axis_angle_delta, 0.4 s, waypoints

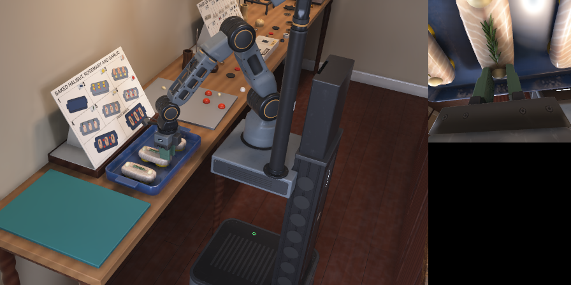R 312 288 933, -1 0 -100, 1 -100 0, 24. Base. Camera -406 1572 1993, 32 -76 -56, -90 -43 6

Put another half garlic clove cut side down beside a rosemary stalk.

position: 0.0 0.0 0.0; rotation: -0.04 -0.94 -0.35 0.3; gripper: 3.5
base: 0.0 0.0 0.0
